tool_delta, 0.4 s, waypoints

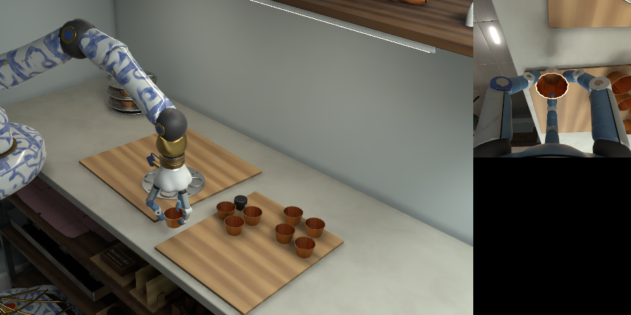R -125 845 1158, 1 100 0, 98 -1 20, 42, tips 0 -29 146, 25 14 146, -26 15 146. Base. Camera 917, 2 50 86, 100 -4 0

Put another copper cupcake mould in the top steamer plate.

R647477471501500500485t500509497i488493495m513493495 B500500500
